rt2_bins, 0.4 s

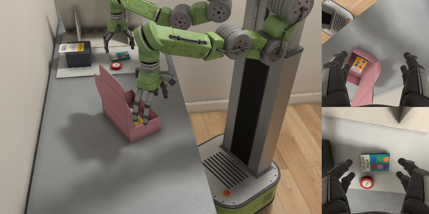R 362 -498 68, 0 0 -100, -94 34 0, 106, tips 18 -61 147, 18 61 146, -18 61 147, -18 -61 147. L 588 116 212, 0 1 -100, 87 48 0, 126, tips 19 74 147, 18 -74 147, -18 -73 147, -18 74 147. Base. Camera 1112 911 987, -45 -63 -63, -82 58 0

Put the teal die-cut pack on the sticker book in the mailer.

0 128 130 112 128 128 128 41 128 128 128 128 128 128 128 128 128 128 128 128 128 128 128 128 128 128 0 128 128 128 128 128 128 128 128 128 128 128 128 128 128 128
